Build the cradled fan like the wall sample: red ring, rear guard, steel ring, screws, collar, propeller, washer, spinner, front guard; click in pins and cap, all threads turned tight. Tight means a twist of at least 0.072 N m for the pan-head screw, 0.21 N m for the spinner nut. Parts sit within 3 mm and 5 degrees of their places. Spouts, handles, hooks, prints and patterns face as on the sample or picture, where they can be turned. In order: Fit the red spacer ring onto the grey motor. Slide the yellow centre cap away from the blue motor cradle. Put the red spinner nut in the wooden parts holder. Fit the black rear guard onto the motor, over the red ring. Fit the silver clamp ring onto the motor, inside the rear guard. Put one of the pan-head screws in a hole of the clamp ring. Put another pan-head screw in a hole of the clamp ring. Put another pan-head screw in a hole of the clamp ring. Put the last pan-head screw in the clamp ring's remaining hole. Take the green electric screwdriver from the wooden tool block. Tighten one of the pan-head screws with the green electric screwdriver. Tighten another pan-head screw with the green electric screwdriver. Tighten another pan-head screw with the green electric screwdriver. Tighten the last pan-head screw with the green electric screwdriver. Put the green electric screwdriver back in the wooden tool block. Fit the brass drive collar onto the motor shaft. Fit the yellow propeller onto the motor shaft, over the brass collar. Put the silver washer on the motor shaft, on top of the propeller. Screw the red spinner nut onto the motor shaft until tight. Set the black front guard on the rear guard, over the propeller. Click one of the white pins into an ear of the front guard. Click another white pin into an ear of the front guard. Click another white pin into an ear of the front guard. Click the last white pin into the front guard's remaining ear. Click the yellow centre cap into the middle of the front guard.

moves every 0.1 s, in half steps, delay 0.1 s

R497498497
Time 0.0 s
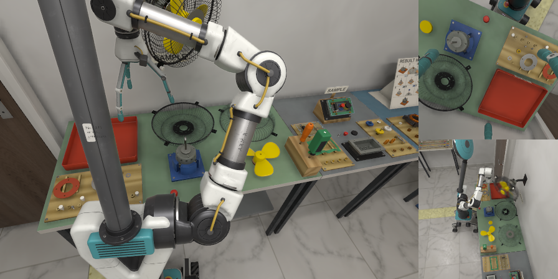C546 R449613392500600500400500490175t500404700i583548700m417548700e531571366

R497494497e503508512
R499484494e502514526
R498470492502500500500e499514535
R500454492e495508538
R498440492e490498533
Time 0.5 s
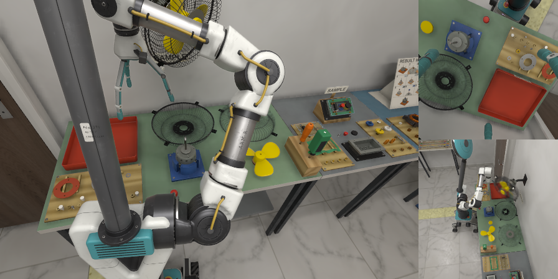C546 R449610391500600500400500491175t500404700i583548700m417548700e531572368

R498432492502500500500e486488526
R499432494e486480518
R497438497e490472509
R498440499e493462498
R498442499e496454491
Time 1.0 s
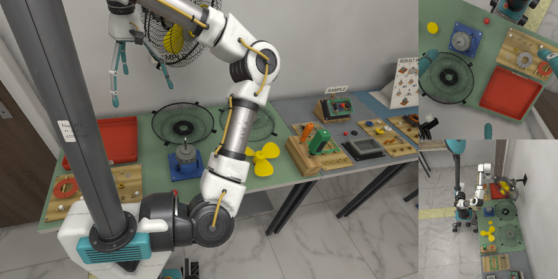C546 R449598390500600501400500490175t500404700i583548700m417548700e528569372

R498440499e499450486
R498440499e498446484
R498440499e498446484
R498446499e500448485
R498446500500500500500e501448487
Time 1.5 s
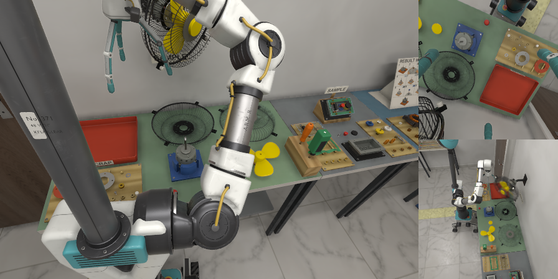C546 R449586390500600501400500490175t500404700i583548700m417548700e527558369

R498442500e499446488
R498442500e499446488
R496444499e499446488
R496446501e498448490
R496446501e498448492
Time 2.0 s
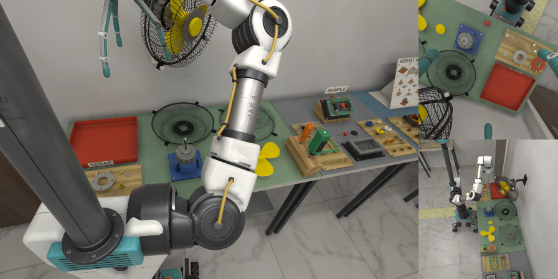C546 R449575391500600501400500490175t500404700i583548700m417548700e526547367

R498446500500500500500e500448492
R498452500e503452495
R498464500e505458497
R498478500498500500500e504474501
hold
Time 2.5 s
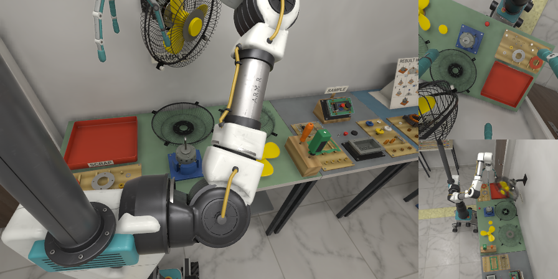C546 R449566391500600501400500490175t500404700i583548700m417548700e525536365

hold
hold
hold
hold
B497503500
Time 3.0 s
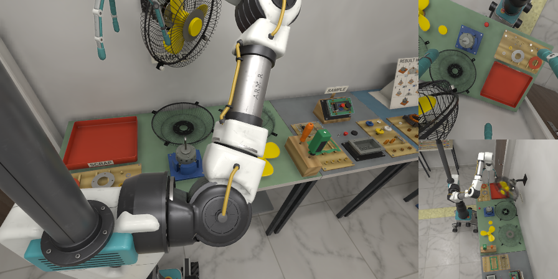C546 R449565392500600499400500490175t500404700i583548700m417548700e526535365

B489511500
B479522499
B471532499
B464540499
R483498496501500498500 B459544499
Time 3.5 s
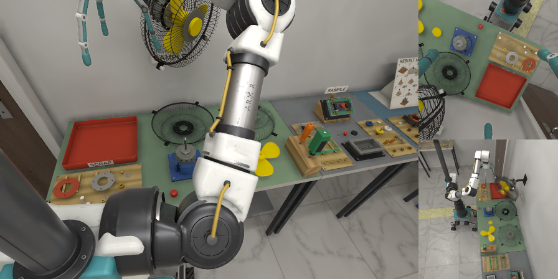C546 R442565381499600499400499491175t500404700i583548700m417548700e517534356

R491498498 B456546499
B457544499
B460541499
B465535499
B472528500
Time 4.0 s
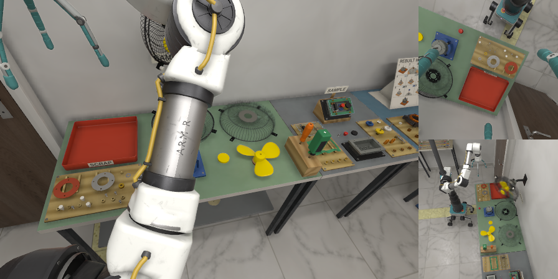C546 R418565357500600500400500491175t500404700i583548700m417548700e496534332

B481519500
R506498500 B491509500
hold
hold
hold
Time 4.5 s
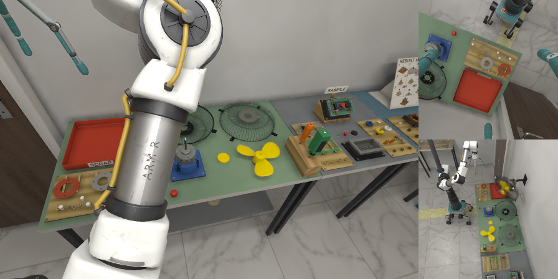C546 R413565350500600500400500491175t500404700i583548700m417548700e490535322

hold
hold
hold
hold
hold
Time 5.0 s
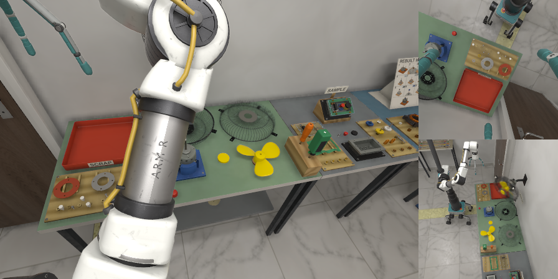C546 R413565350500600500400500491175t500404700i583548700m417548700e490535323

hold
hold
R498500499
R495510503500502500500
R492532517500506498500
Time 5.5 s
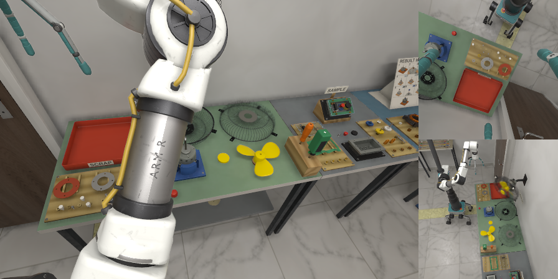C546 R413565350500600500400500491175t500404700i583548700m417548700e489535322

R486564535501514498500e500538531
R482602552501520496500e499560546
R475638564501524496500e498580558
R472670569503526495500e498598565
R469696566503528495500e499618568
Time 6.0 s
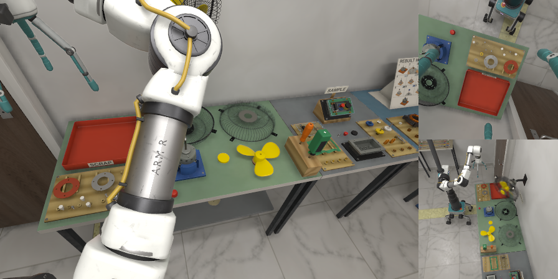C546 R411582359502600500400502502175t500404700i583548700m417548700e489542329

R468716554503528497500e500630566
R466728538504526499500e501642562
R463728518502522501500e503640551
R462720497502520501500
R464702480501516504500e500632531
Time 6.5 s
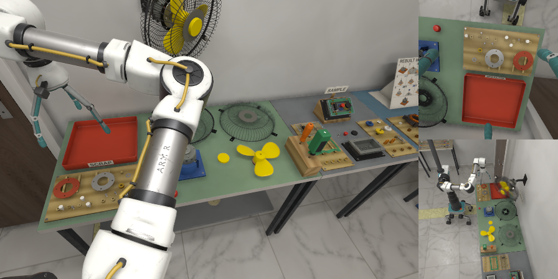C546 R405626368504600501402504520175t500404700i583548700m417548700e488567341

R465676468500512506500e502624522
R470646462500510506500e506612515
R476610465500508506500e504584507
R482574472e503558503
R489540482499502504500
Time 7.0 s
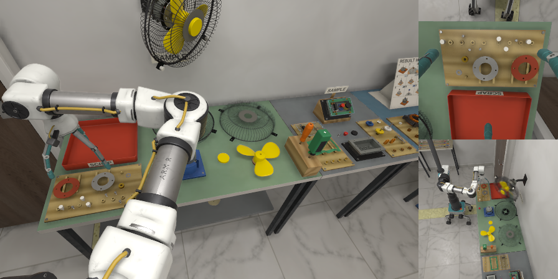C546 R399657363501600500404501528175t500404700i583548700m417548700e488589346

hold
hold
hold
hold
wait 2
R498496499
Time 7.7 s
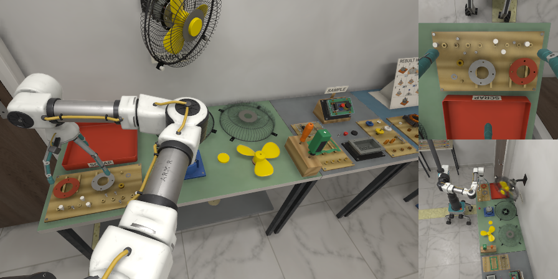C546 R398661362500600500404500528175t500404700i583548700m417548700e488593346

R497496497
hold
hold
R497496497
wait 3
R483512498502506500500t500504500i496498500m504498500
R469526500502512500500t500510500i491495500m509495500
R454540499500516500500t500512500i490494500m510494500
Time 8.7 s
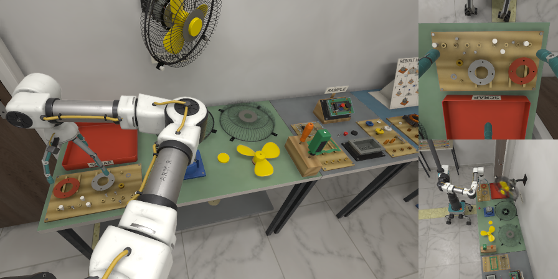C546 R397661361500600500404500529175t500405700i582547700m418547700e488593346

R447548501500520500500t500511500i491495500m509494500
R438554501500522500500t500511500i491495500m510495500
R434558500502526500500t500511500i491495500m510495500
R430564501502526500500t500511500i491494500m510495500
R430564501502528500500t500511500i491494500m509494500
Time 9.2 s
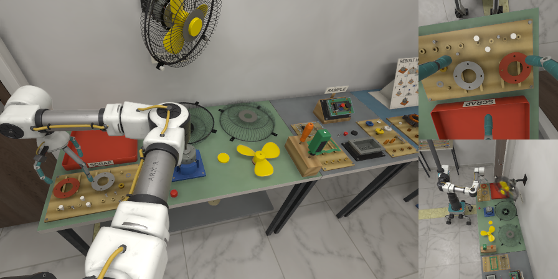C546 R386672362500600500410500543133t500428700i564537700m437537700e478599347

R432562501500526500500t500511500i490495500m509494500
R436556500500524500500t500511500i490495500m510494500
R442550500500522500500t500511500i490495500m510494500
R451544500502520501500t500501500i499499500m501500500e454522497
R456538499502516501500t500506500i493496500m507496500
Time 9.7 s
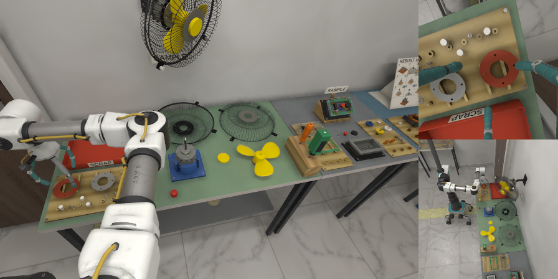C546 R374682363501600499418501557099t500445700i549529700m452528700e464606347

R465532499502514501500t500502500i498499500m502499500
R475518500t500504500i496498500m504498500
R487510499t500505499i494496499m506496499
Rt500512498i485491498m515491498
Rt500499500i501500500m499501500
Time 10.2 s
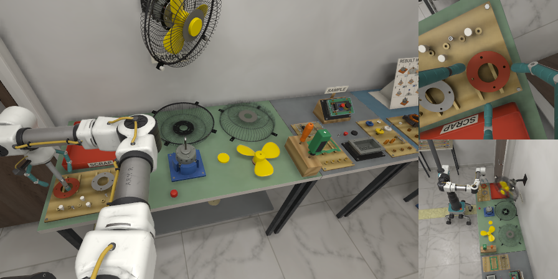C546 R368689363500600500423500564081t500452699i541524699m460523699e458609347

hold
hold
R499502496
R499522496
R499544496
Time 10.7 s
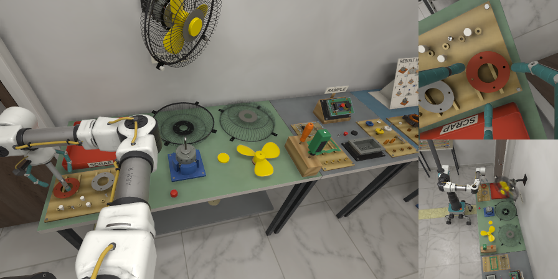C546 R368689363500600500423500564088t500450699i544525700m457525700e458609347

R500556498
R500552498
R500534498500500500500
R500518498
hold
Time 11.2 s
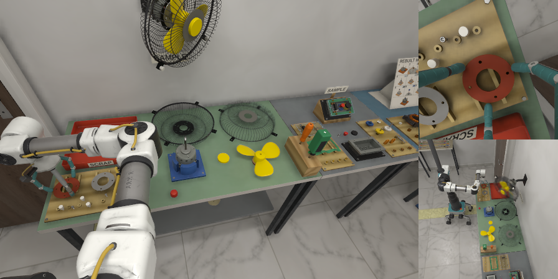C546 R368698363500600500423500564088t500450699i544525699m457525700e458614346

hold
hold
Rt500503500i497499500m502498500
Rt500505500i493496500m504497500
Rt500505500i499500500
Ri495497500m506497500
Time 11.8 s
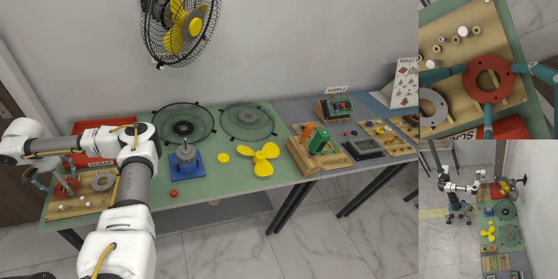C546 R368698363500600500423500564085t500452700i542525700m457524700e458614346

R498498499t500506499i491494499m510495499
R500484498i490494499m509495499
R504470499t500508499i489494499m510494499
R522450505500508500500t500508500i489495499m510494499
R542438512500516500500t500511499i489494498m511494498e539466508
R565434518500526500500t500498501i504502501m495503501e564462508
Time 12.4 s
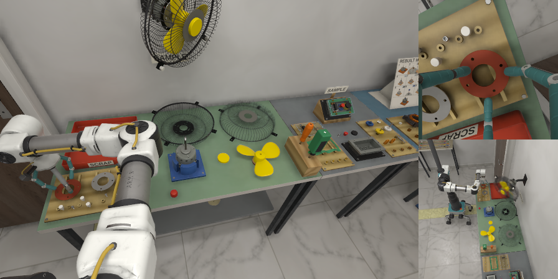C546 R369695363500600500424500564060t500461699i531518698m469518698e459613346

R558448516500522500500i508504502
R537470509
Rm498501500
R502494500500502498500
hold
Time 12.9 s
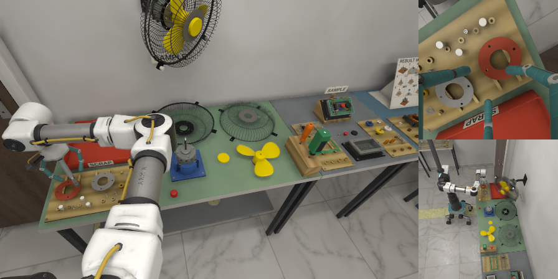C546 R378686366500600500432500573068t500460700i535520700m465520699e468608347

hold
R480504487500486500500t500499500i501501500m499500500
R463510477500472500500t500493500i506504500m494503500
R451514469500464500500t500490500i509505500m491505500
R451514471500466500500m493504500
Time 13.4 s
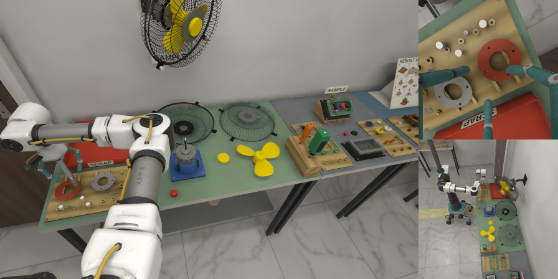C546 R376687365500600500428500569072t500457700i537521700m463521699e466608347

R465510478500476500500
R482504488500486500500
R492500494
hold
hold
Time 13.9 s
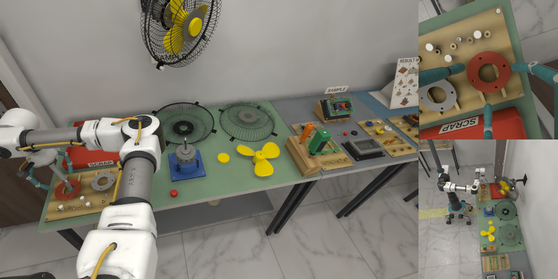C546 R370689361500600500418500557088t500450700i544525700m457525699e461609347

R500524498
R500546498
R499560496
R499554496
R499536496
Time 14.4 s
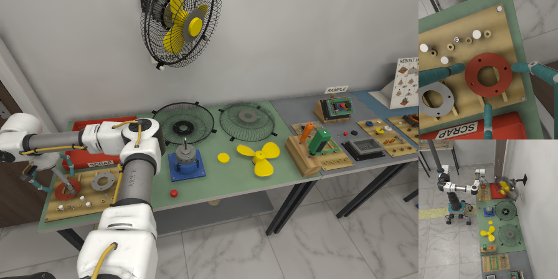C546 R370694361500600500418501557088t500450700i544525700m456525699e460612346

R500518498502500501500
hold
hold
hold
Rt500503500i498499500m503499500
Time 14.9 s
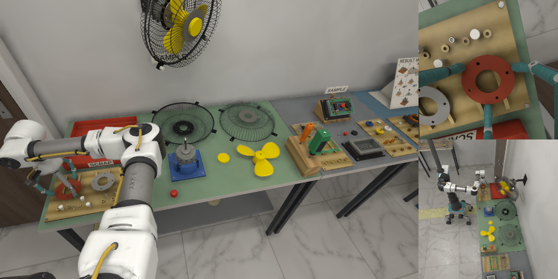C546 R370699361500600500418499557088t500450700i544525700m456525699e461615346

Rt500508500i493496500m505498500
Rt500501500i498499500m501500500
Rt500505499i492496499m508495499
R498498499t500506499i491495499m510493499
R500484498t500507499i490494499m510493499
R506470500t500508500i490494499m509494500e507478504
R522452505500508500500t500507500i492496499m508496500
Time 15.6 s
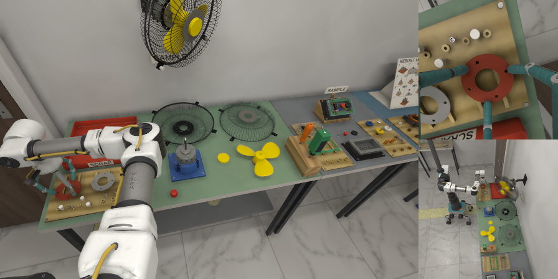C546 R370698361500600501418499557075t500456699i538522699m462521699e461614346

R540438512500518500500t500508499i490495499m510495499
R567432520500530500500t500509499i489494499m511494499
R588430529500538498500t500510499i487492498m513493498
R606428533498544499500t500511499i485491498m514492498
R612426535498548499500t500512498i484491497m515491497
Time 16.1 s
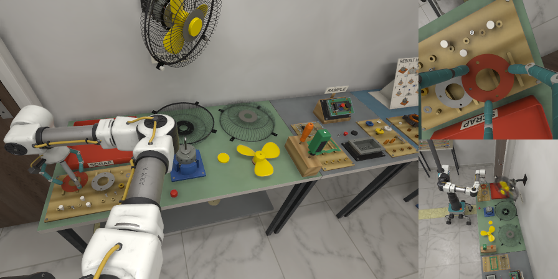C546 R381686365500600501428499569074t500457699i539522699m463522699e470608347

R615426537500550500500t500513498i482490497m517490497e605458491
R614426535500550500500t500514498i480489496m518489496
R614426535500550498500t500515498i479488496m520488496
R614426535500548498500
R615426537500550498500
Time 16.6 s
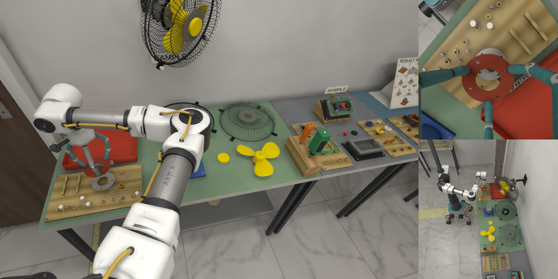C546 R404672372500600500455500589074t500457699i539522699m463522699e491601345

R615428537500550498500
R615430538500550500500
R617436536500548500500e580468465
R619442537500548500500e581470461
R621450537500548498500
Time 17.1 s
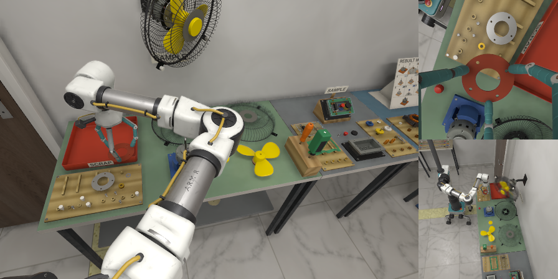C546 R425660379499600500484500599074t500457699i539522699m463522699e508594340

R623460538500550498500
R626468540500550498500
R628478541500550498500
R630486541501550498500
R630492541501548498500e555496459
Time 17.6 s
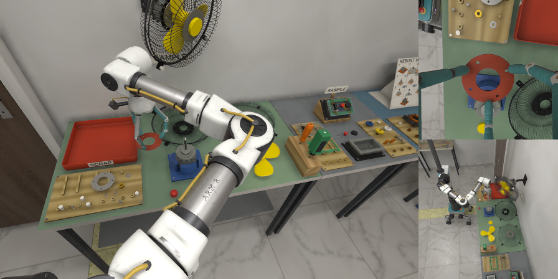C546 R453652388500600500521500598074t500457699i539522699m463522699e522591332

R630494541501548498500
R621496537502544500500
R607498532502540500500
R581510525500530500500
R556518517500522498500
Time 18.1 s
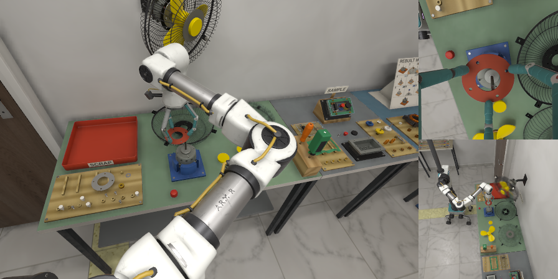C546 R475652396500600500548500588074t500457699i539522699m463522699e532591324

R529518509
hold
hold
hold
hold
R500522498500504500500
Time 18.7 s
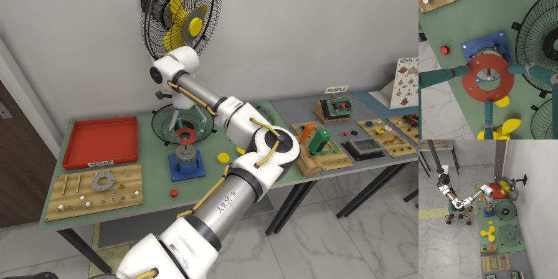C546 R483655398501600500556500583074t500457699i539522699m463522699e534592323

R502548500500506502500
R502574500500506502500
R501586498e507532494
R500580498
R497566497
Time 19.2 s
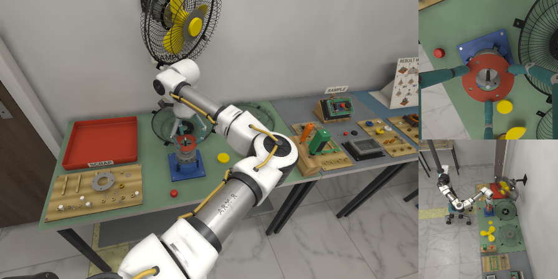C546 R483664399500600500558500581074t500457699i539522699m463522699e534596322

R497548497
R499534496
R499526496
R500520498
R500514498
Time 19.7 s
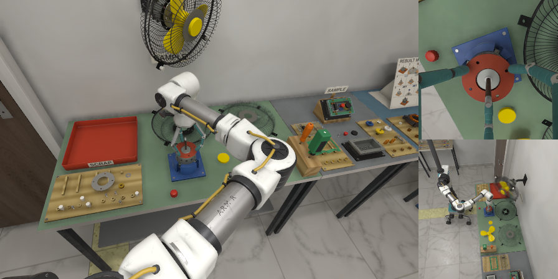C546 R483675399500600500558500581074t500457699i539522699m463523699e535600322

hold
hold
hold
R498500499500502500500
hold
hold
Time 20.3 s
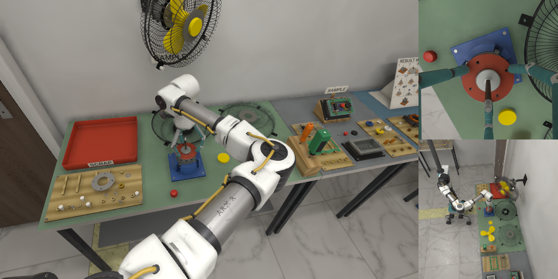C546 R483677399500600500559500581074t500457699i539522699m463522699e535601322

R497498497500502500500
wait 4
Rt500510499i485492498m513491498
Rt500499500i497498499m501498499
Rt500492500i505503500m493503500
R500498498t500491500i506504500m492504500
R500498498i507505500m491504500
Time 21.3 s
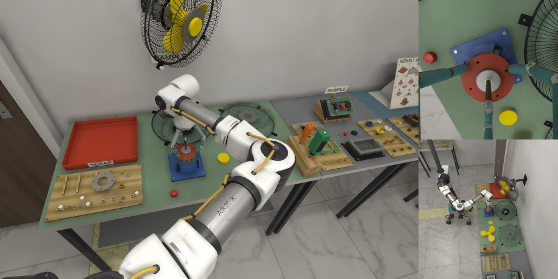C546 R483677399500600500559500580077t500455699i539522699m462522699e535601322

Rt500498500i503502500m497501500
hold
R498494499i499499500m501500500
R497480497
R498458499
R497430497
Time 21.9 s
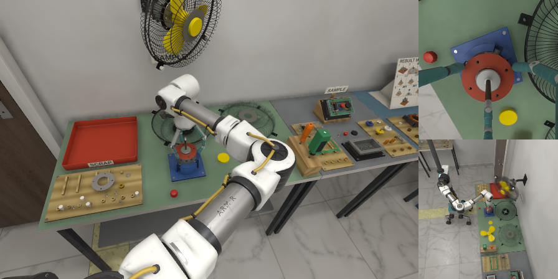C546 R483677399500600500559500580091t500448699i545526699m455526699e535601322

R500408498
R498392499e495456505
R499388496
R497414497
hold
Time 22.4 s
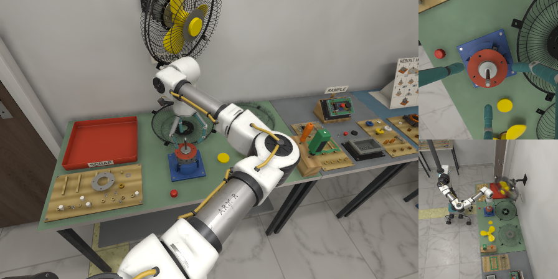C546 R483660399500600500559500580090t500448699i545526699m455526699e535594322

hold
hold
hold
R497520497t500498500i502502500m498501500
R497548497t500495500i504503500m496502500
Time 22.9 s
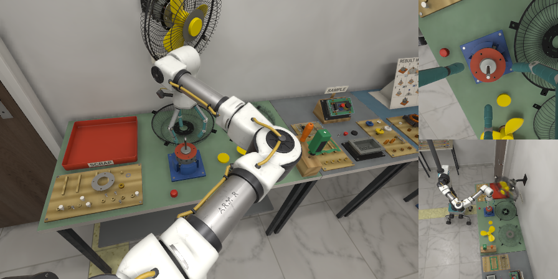C546 R483654399500600500559500580090t500448699i545526699m455526699e534592322

R497578497
R498592499
R497594497
R497586497
R499570496e500524500
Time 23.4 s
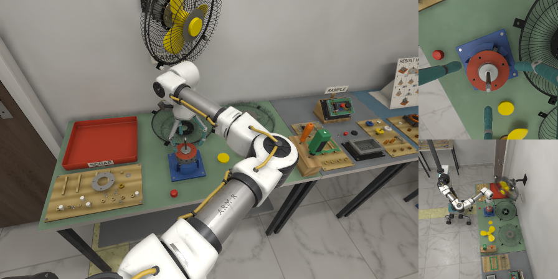C546 R483666399500600500559500580099t500443699i548528699m452528699e535598322

R499552496
R500530498
hold
hold
hold
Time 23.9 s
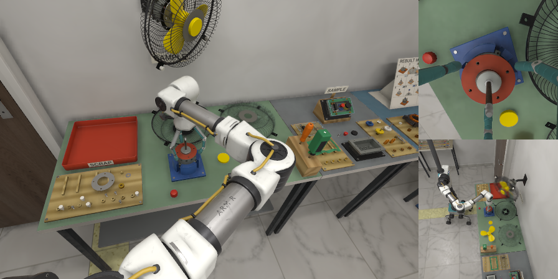C546 R483678398500600500559500580099t500443699i548528699m452528699e535601322

R497498497
hold
Rt500504500i497498500m503498500
Rt500506500i496497500m505497500
Rt500506500i496497500
Rt500501500i499499500m501499500
Rt500505500i493496500m506497500
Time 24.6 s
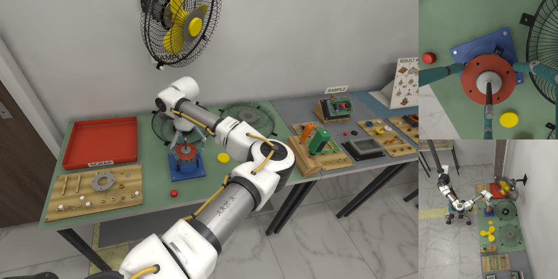C546 R483679398500600500559500580089t500449699i545526699m456525699e535601322

hold
Rt500505500m506497500
R498496499500496498500
R498496499500494498500
R498496499500494500500
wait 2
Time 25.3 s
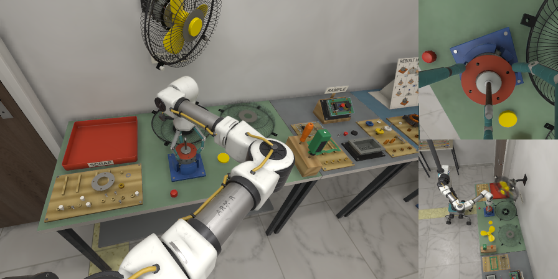C546 R483679398500600500558500582086t500451699i544525699m457525699e534601322

hold
R498498499t500503500i495497500m504497500
Rt500501500i498499500m501499500
Rt500499500i501500500m500501500
Rt500499500i501501500m499501500
Rt500498500i502501500m498501500
Rt500497500i502501500m498501500
Rt500496500i503502500m497502500
Ri502501500
Rm498501500
hold
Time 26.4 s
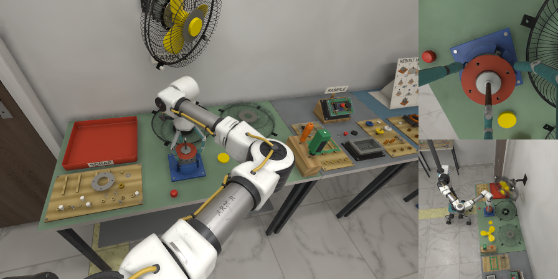C546 R483679399500600500557500582095t500446699i547527700m454527700e534601322

R500494498
R500476498
R500454498
R498424499
R497402497
R497386497
